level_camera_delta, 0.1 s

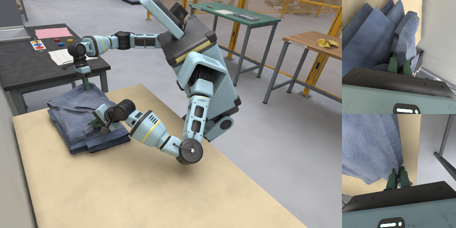R -431 659 1121, 17 97 -19, -66 25 71, 9. L -311 655 792, -76 60 24, -58 -80 18, 10. Base. Camera 750, 4 59 81, 100 -6 0

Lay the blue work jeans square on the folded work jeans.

R494499507501496501497 L507500508500498499490 B500500500
